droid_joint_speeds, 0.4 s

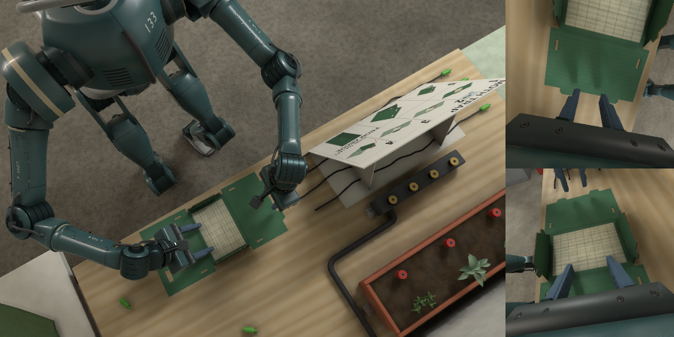R joints 43 44 -42 93 -89 71 -50, 510 -154 837, 14 68 -72, 98 -20 1, 60. L joints 66 11 -52 68 -118 103 -58, 551 52 857, -3 -17 -98, -97 22 -1, 36. Torso joints 320. Base. Camera 689 -131 1865, -22 19 -96, 65 76 0

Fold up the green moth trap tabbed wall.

[-0.01, 0.00, 0.00, -0.01, 0.01, -0.01, -0.02, 0.45, 0.04, -0.08, -0.19, -0.14, -0.23, 0.09, -0.13, 0.67, 0.004, 0.000, 0.000, 0.000]
